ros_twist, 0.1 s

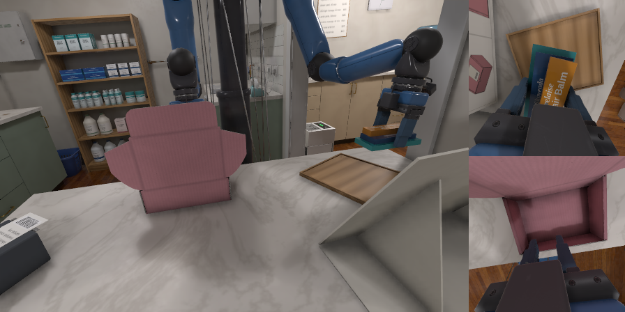R 442 -214 144, 20 -1 -98, 0 -100 1, 35. L 578 305 138, 1 -18 -98, -100 -1 -1, 68. Base. Camera 1093 -179 378, -91 12 -41, 16 98 -8

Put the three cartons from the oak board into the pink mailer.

right_twist: {linear: {x: 0.000, y: 0.000, z: 0.000}, angular: {x: 0.00, y: 0.00, z: 0.00}}
right_gripper: {position: 0.035}
left_twist: {linear: {x: 0.000, y: 0.000, z: 0.000}, angular: {x: 0.01, y: 0.01, z: -0.04}}
left_gripper: {position: 0.062}
cmd_vel: {linear: {x: -0.024, y: -0.165}, angular: {z: 0.00}}
